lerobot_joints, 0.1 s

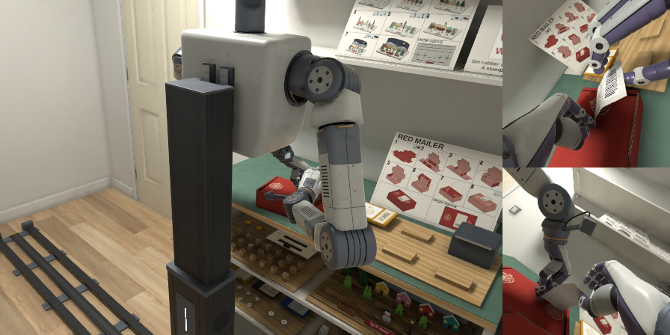R joints -18 25 -50 108 72 40 -67, 370 -26 1013, 79 24 -56, 54 16 83, 20, tips 18 39 123, 21 75 121, 3 73 123, -13 73 122, -28 75 109. L joints 35 39 -79 111 14 -54 49, 425 63 945, 1 0 -100, -84 55 -1, 0, tips 13 -48 118, 25 -47 125, 2 -50 124, -13 -51 121, -28 -53 109. Torso joints 925. Base. Camera -679 -656 1590, 69 60 -40, 67 -74 4
{"right_j1.pos": -18.1, "right_j2.pos": 24.9, "right_j3.pos": -50.1, "right_j4.pos": 108.4, "right_j5.pos": 71.6, "right_j6.pos": 40.0, "right_j7.pos": -66.9, "right_grip.pos": 21, "right_thumb_x.pos": 17.7, "right_thumb_y.pos": 39.0, "right_thumb_z.pos": 122.8, "right_index_x.pos": 20.8, "right_index_y.pos": 75.4, "right_index_z.pos": 121.3, "right_middle_x.pos": 2.8, "right_middle_y.pos": 73.2, "right_middle_z.pos": 122.7, "right_ring_x.pos": -12.9, "right_ring_y.pos": 73.1, "right_ring_z.pos": 121.9, "right_little_x.pos": -27.9, "right_little_y.pos": 75.1, "right_little_z.pos": 109.3, "left_j1.pos": 34.7, "left_j2.pos": 39.5, "left_j3.pos": -78.8, "left_j4.pos": 111.0, "left_j5.pos": 14.0, "left_j6.pos": -53.7, "left_j7.pos": 48.8, "left_grip.pos": 0, "left_thumb_x.pos": 13.5, "left_thumb_y.pos": -47.9, "left_thumb_z.pos": 118.5, "left_index_x.pos": 25.0, "left_index_y.pos": -46.9, "left_index_z.pos": 124.6, "left_middle_x.pos": 2.0, "left_middle_y.pos": -49.9, "left_middle_z.pos": 124.4, "left_ring_x.pos": -12.8, "left_ring_y.pos": -50.9, "left_ring_z.pos": 121.5, "left_little_x.pos": -27.9, "left_little_y.pos": -52.8, "left_little_z.pos": 109.5, "t1.pos": 924.6, "forward.pos": 0.0, "left.pos": 0.0, "turn_left.pos": 0.0}

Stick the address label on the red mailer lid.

{"right_j1.pos": -23.5, "right_j2.pos": 24.0, "right_j3.pos": -39.9, "right_j4.pos": 118.6, "right_j5.pos": 93.2, "right_j6.pos": 33.9, "right_j7.pos": -88.0, "right_grip.pos": 11, "right_thumb_x.pos": 18.7, "right_thumb_y.pos": 49.0, "right_thumb_z.pos": 119.8, "right_index_x.pos": 20.7, "right_index_y.pos": 75.4, "right_index_z.pos": 121.2, "right_middle_x.pos": 2.8, "right_middle_y.pos": 73.3, "right_middle_z.pos": 122.7, "right_ring_x.pos": -12.9, "right_ring_y.pos": 73.8, "right_ring_z.pos": 121.8, "right_little_x.pos": -27.8, "right_little_y.pos": 75.5, "right_little_z.pos": 109.3, "left_j1.pos": 32.0, "left_j2.pos": 39.9, "left_j3.pos": -79.4, "left_j4.pos": 113.9, "left_j5.pos": 10.7, "left_j6.pos": -55.7, "left_j7.pos": 50.8, "left_grip.pos": 0, "left_thumb_x.pos": 17.5, "left_thumb_y.pos": -67.9, "left_thumb_z.pos": 108.5, "left_index_x.pos": 20.0, "left_index_y.pos": -35.9, "left_index_z.pos": 118.6, "left_middle_x.pos": 4.0, "left_middle_y.pos": -43.9, "left_middle_z.pos": 121.4, "left_ring_x.pos": -12.8, "left_ring_y.pos": -50.9, "left_ring_z.pos": 121.5, "left_little_x.pos": -27.8, "left_little_y.pos": -52.8, "left_little_z.pos": 109.5, "t1.pos": 924.2, "forward.pos": 0.0, "left.pos": 0.0, "turn_left.pos": 0.0}
